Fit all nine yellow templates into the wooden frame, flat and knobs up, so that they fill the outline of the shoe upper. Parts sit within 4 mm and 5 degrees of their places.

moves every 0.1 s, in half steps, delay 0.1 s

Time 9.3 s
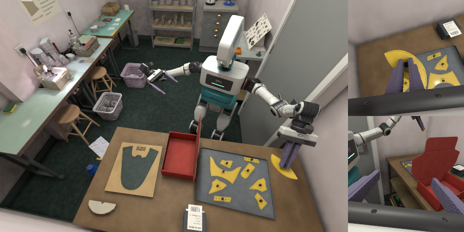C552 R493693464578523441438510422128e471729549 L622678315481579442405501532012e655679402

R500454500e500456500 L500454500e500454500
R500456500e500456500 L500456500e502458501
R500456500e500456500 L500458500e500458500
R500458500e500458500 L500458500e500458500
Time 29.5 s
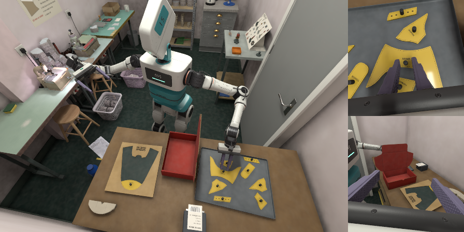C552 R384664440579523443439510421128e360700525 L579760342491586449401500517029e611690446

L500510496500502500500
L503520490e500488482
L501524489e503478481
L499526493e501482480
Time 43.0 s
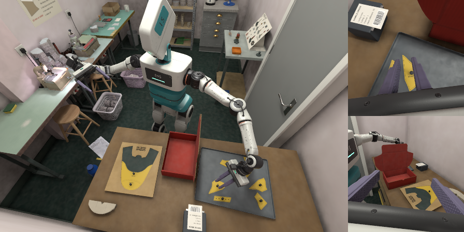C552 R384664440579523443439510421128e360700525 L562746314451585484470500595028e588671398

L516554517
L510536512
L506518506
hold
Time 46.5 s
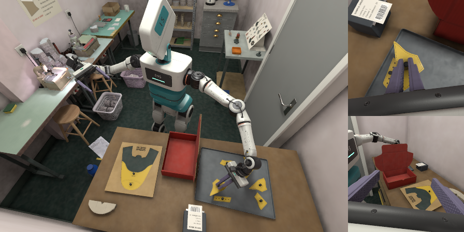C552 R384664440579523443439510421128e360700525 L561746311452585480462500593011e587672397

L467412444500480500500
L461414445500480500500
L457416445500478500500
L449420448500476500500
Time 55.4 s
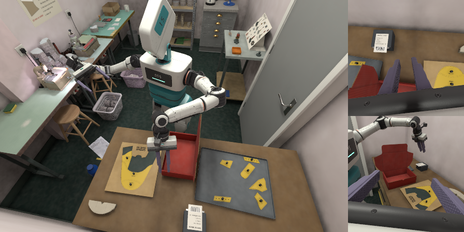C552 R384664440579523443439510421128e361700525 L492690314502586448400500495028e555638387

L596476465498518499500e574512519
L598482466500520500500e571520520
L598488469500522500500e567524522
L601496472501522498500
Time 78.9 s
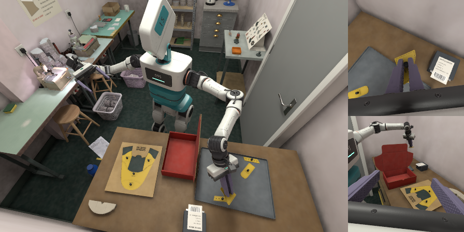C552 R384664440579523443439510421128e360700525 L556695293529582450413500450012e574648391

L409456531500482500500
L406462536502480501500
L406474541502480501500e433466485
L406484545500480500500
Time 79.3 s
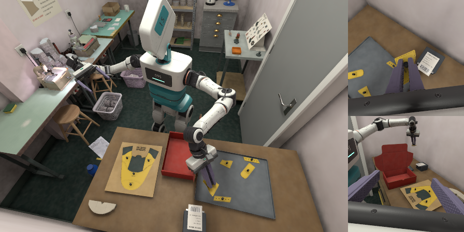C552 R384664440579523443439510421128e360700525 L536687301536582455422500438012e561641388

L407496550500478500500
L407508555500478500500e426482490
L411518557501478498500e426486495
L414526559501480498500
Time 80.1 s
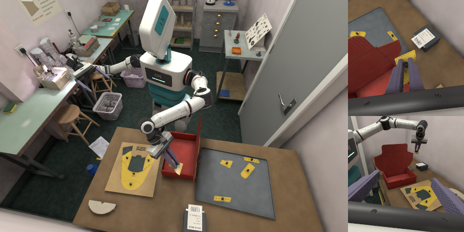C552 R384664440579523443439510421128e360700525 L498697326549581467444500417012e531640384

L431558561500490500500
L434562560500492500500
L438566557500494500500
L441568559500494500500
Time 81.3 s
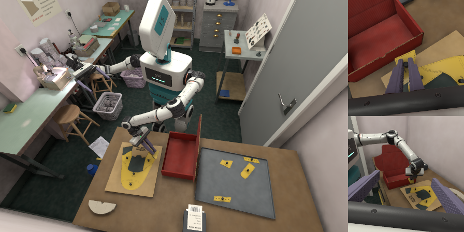C552 R384664440579523443439510421128e360700525 L464746366549580467444500417012e500663388

L483570545500514500500
L489554533502512501500
L496540516
L500530504e497528501
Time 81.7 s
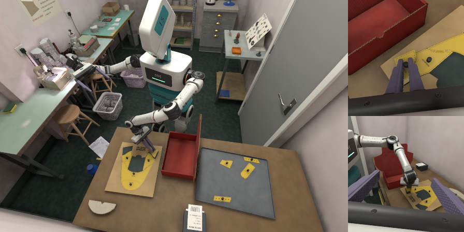C552 R384664440579523443439510421128e360700525 L461758374547581463438500422012e496669390

L498518499
L500512500
hold
hold
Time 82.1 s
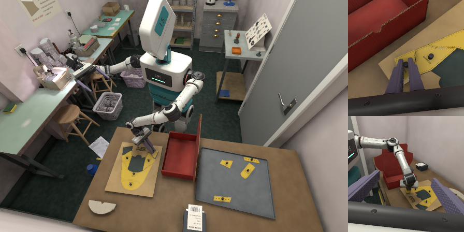C552 R384664440579523443439510421128e360701525 L461762374546581464438500422012e496673390

hold
L501502498498500499500
L501506498
L500506500
L500506500
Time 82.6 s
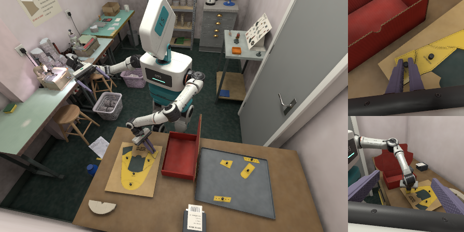C552 R384664440579523443439510421128e360701525 L461763373547580463438500422012e495673390

L500506500
L500506500
L500504500
L500504500
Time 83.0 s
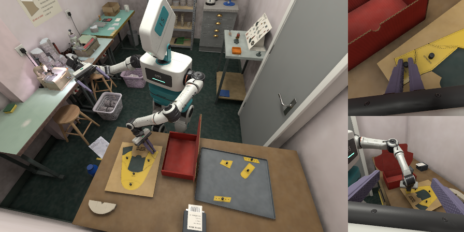C552 R384664440579523443439510421128e360701525 L461764373547580463438500422012e495674391

hold
hold
L500502500500500500512
hold
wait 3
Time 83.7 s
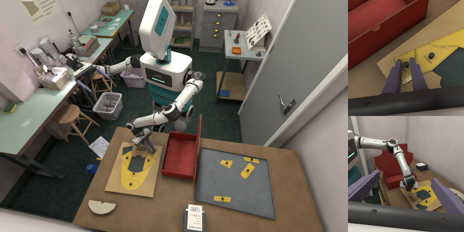C552 R384664440579523443439510421128e360701525 L461764373547580463438500422024e495674391

hold
L500482500
L501464498500500500505
L510452485502502501500
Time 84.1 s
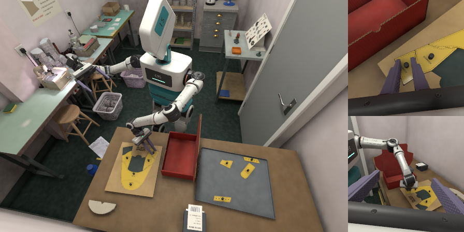C552 R384664440579523443439510421128e360701525 L461761373546580463438500422029e496672390

L520446467502506501500
L527436453502510501500
L534424445502510501500
L536418440500510500500
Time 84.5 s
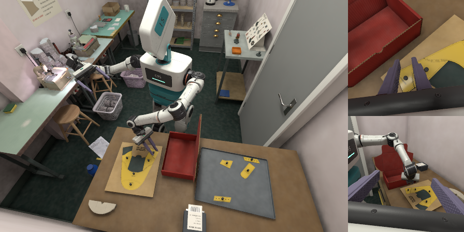C552 R384664440579523443439510421128e360701525 L467746364543581461433500426029e507661385

L537420438500512500500
L538422437502512501500
L538422437502512501500
L541422436500512500500
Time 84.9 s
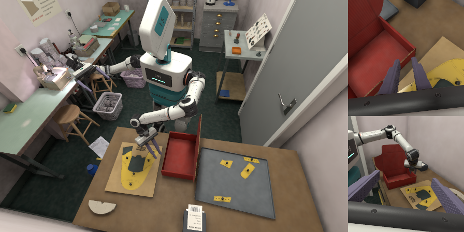C552 R384664440579523443439510421128e360701525 L474731351539582458427500432029e517653383

L543424437500514500500
L543424437502514501500
L545426436502514501500
L549428438500516500500
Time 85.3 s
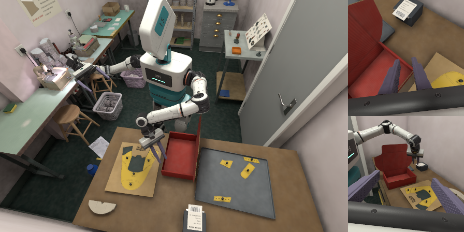C552 R384664440579523443439510421128e360701525 L483714337533583455420500440029e532645383

L551428439500518500500e558472510
L555430439500518500500e559474513
L561434440502520501500
L564438443502522501500
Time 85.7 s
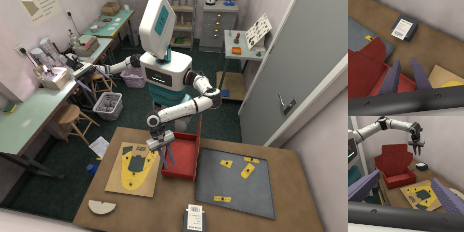C552 R384664440579523442439510421128e360700526 L497696322525584452411500454029e548639386

L569440446500522500500
L576446450500526500500
L583454456502528501500
L590466464502530501500
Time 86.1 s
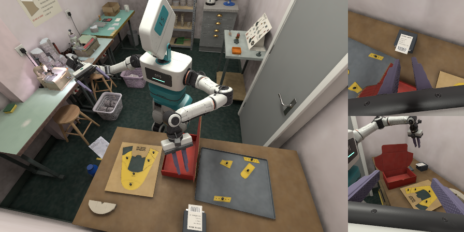C552 R384664440579523443439510421128e360700525 L511685312516585449405500469029e559639388

L596476474501530498500
L598494486501530498500
L599508501502530501500
L598526511502526501500e583542549
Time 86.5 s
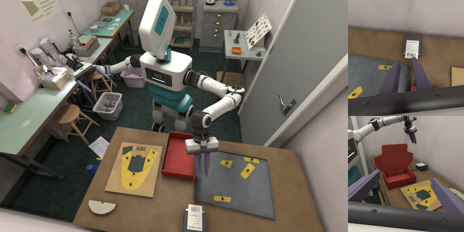C552 R384664440579523443439510421128e360700525 L533682307504585448400500492029e576644394

L595538521501522498500
L586550530501518498500
L580560536503512499500
L571568540503506499500
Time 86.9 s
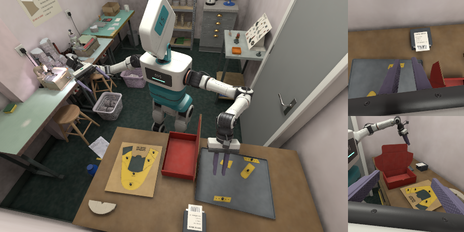C552 R384664440579523443439510421128e360700525 L555693313496586449400500509029e597659408

L565572544
L559576547
L555580550502496501500
L550582551502490501500
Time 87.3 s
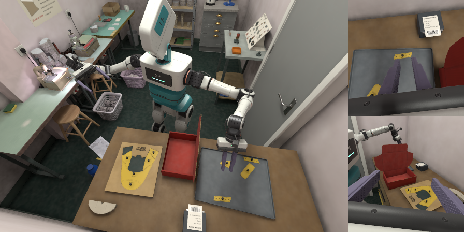C552 R384664440579523443439510421128e360700525 L569710324496586449400500508029e606673421

L544582553503486499500e520556560
L539584555501486498500e516552563
L534586555500484500500e512544563
L533586556502482501500e509536564
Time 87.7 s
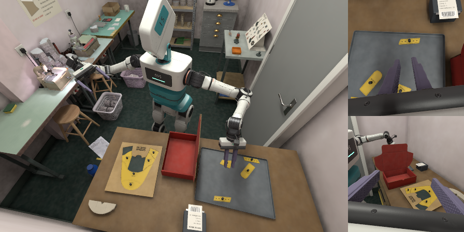C552 R384664440579523443439510421128e360700526 L577726334501586449400500499029e609682432

L531586557502480501500e506532562
L528588558502480501500e504528561
L526586557500480500500e500522555
L523574551500480500500e498520546
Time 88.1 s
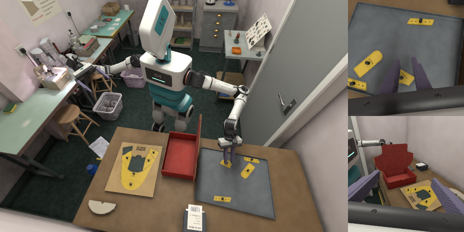C552 R384664440579523443439510421128e360700525 L584748348509586451402500482029e611690449

L516562542500482500500e496518537
L513548532500488500500e496514525
L508534523502492501500e498508517
L504518514e498506508
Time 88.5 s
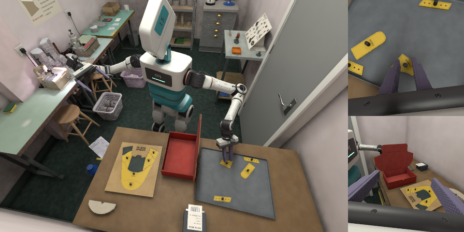C552 R384664440579523443439510421128e360700525 L587759356514587452404500472029e610694456

L501504503500498500500
hold
hold
L503510495
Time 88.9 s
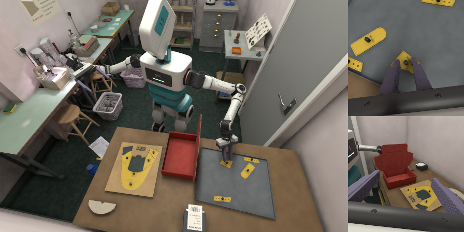C552 R384664440579523443439510421128e360700525 L587759356514587452404500471029e610694456

L506520489
L504526488
L502526492
L503518495
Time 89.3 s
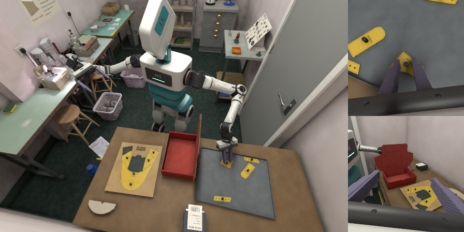C552 R384664440579523443439510421128e360700525 L588765354514587452404500471029e610694453

L502512496
hold
L500502500
L500500500501500498471
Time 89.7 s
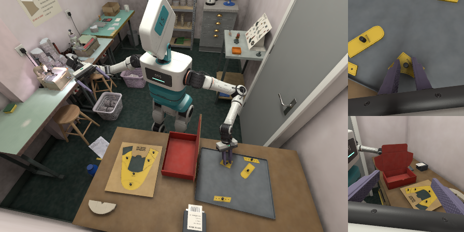C552 R384664440579523443439510421128e360700525 L588766353514587452404500471029e610694453

hold
L500500500500500500500
hold
hold
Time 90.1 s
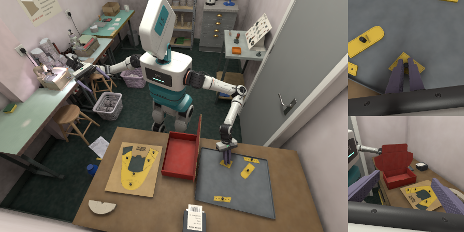C552 R384664440579523443439510421128e360700525 L588766353515587452404500471012e610694452

hold
L500498500
L500488500
L500474500
L500466500e501500507
L500464500e499502506
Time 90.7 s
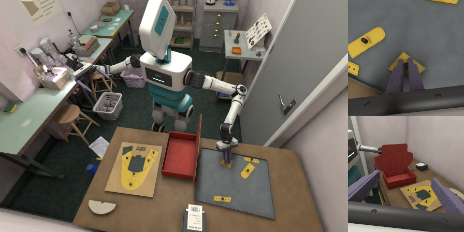C552 R384664440579523443439510421128e360700525 L589762353515587452404500471012e610693453

L500476500
hold
hold
hold
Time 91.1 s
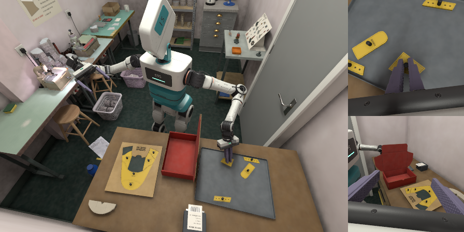C552 R384664440579523443439510421128e361700526 L589758354515587452404500471012e610693454

hold
L493480478500510500500
L486458458500518500500
L478440443500524500500
L472428433500530500500e501476444
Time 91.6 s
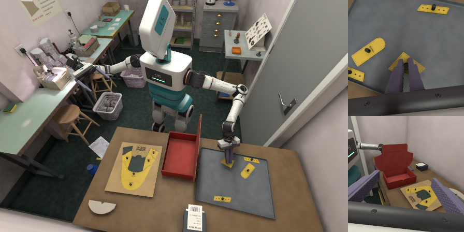C552 R384664440579523443439510421128e361700526 L587754349511587451403500478012e611691450

L467424430500532500500e496478439
L464424431500530500500
L462422435500530500500
L459422437500532500500
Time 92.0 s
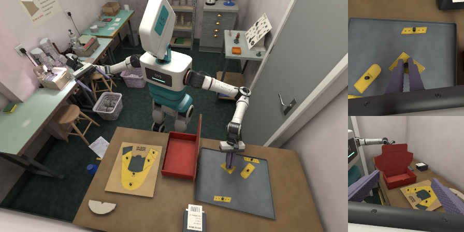C552 R384664440579523443439510421128e360700525 L580738334500587451400500501012e610684436

L452422441498532499500
L449424443498530499500
L445426446500530500500
L440424450499530502500
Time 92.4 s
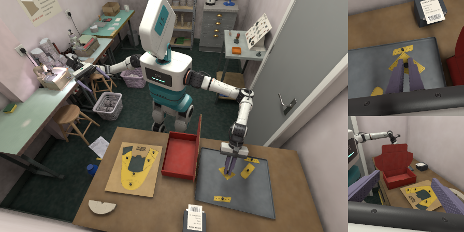C552 R384664440579523442439510421128e360700526 L569721321488587452403501525012e606674422

L434426454500530500500
L431428459500530500500
L427432463500530500500e452440450
L422436468498530499500
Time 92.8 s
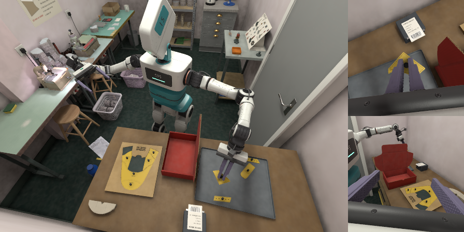C552 R384664440579523442439510421128e360700526 L553702310476587458413500550012e594658405

L415438473498532499500
L409446479500532500500
L407452487500532500500
L404456492500532500500
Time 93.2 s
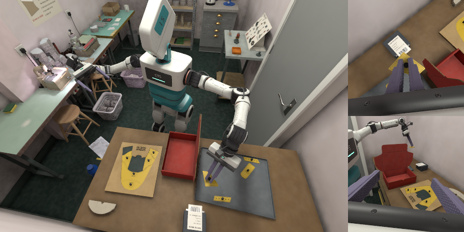C552 R384664440579523442439510421128e361700526 L534689304466587465428500569012e580648395

L400464497500532500500
L396472504500532500500
L397482511500532500500
L397488515500532500500
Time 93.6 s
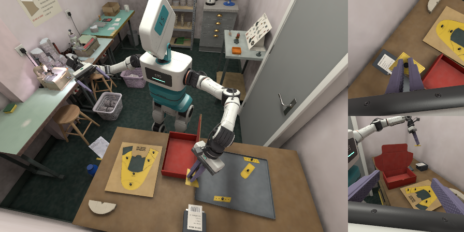C552 R384664440579523443439510421128e361700526 L511682305459588475448500585012e564644388

L395494519499532502500e432488479
L395502523499532502500
L397510527498530499500
L400518531500530500500
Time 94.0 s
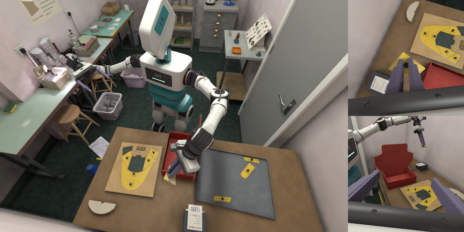C552 R384664440579523443439510421128e360700526 L491681309454587484467500595012e553642385

L401522533500530500500
L402528536500530500500
L404534540499530502500
L408538541499528502500
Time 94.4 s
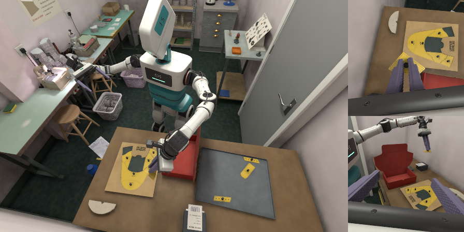C552 R384664440579523443439510421128e360700526 L468686317452588495490500600012e538644382

L410542545500526500500
L414548547500526500500
L417552549499526502500
L421556551501526503500
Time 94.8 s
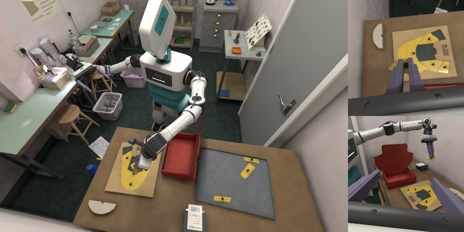C552 R384664440579523443439510421128e360700526 L446697328452588506514500599012e523651382

L423558554502524501500
L427562556500522500500
L435566558499520502500
L441570559499520502500e469524504
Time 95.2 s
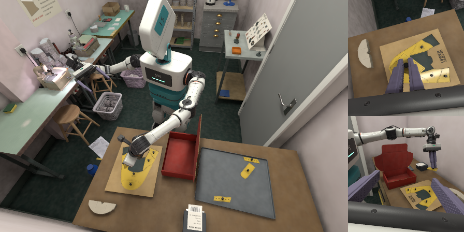C552 R384664440579523443439510421128e360700526 L429711340454587515532500595012e513658383

L445572561500518500500e465528506
L448572563500516500500e472532506
L456576565499516502500
L463578566501514503500
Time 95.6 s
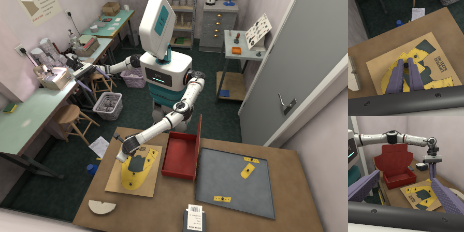C552 R384664440579523443439510421128e360700526 L418727355456587522545500589012e508665384

L469580567502512501500
L472580569500510500500
L478580572499508502500
L486578569501508503500
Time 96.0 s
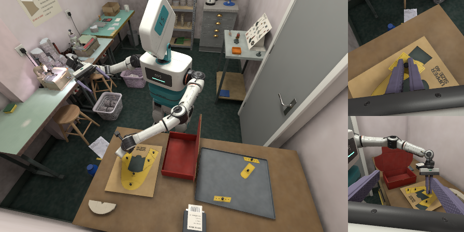C552 R384664440579523443439510421128e360700526 L412743368458587526552500585012e506671385

L492566557502506501500
L496550541500504500500
L498536521
L501528507
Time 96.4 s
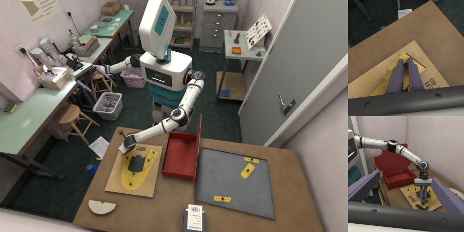C552 R384664440579523443439510421128e360700526 L409757381458587528556501583012e506678386

L501520498
L500512500
L500504500
hold
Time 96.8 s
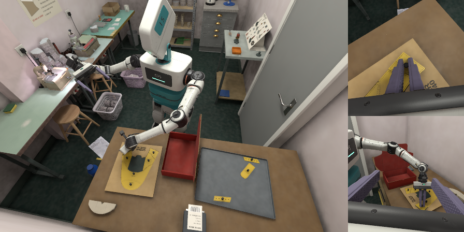C552 R384664440579523443439510421128e361700526 L409762381458587528556501583012e505681386

hold
L500502500501500498500
L500504500
L498504499
L500506500
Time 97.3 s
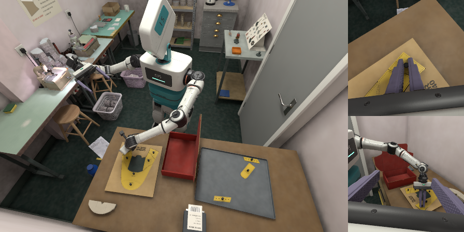C552 R384664440579523443439510421128e361700526 L409763382459587528556500583012e504681387

L500506500
L501506498
L500504500
L500504500
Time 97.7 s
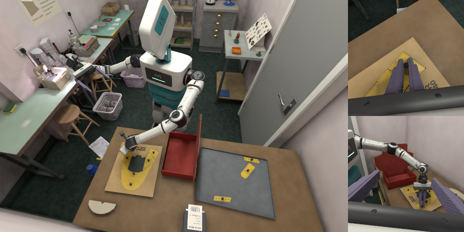C552 R384664440579523443439510421128e361700526 L409764381459587528556500583012e504682387

L500502500
hold
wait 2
L500500500502500501512
hold
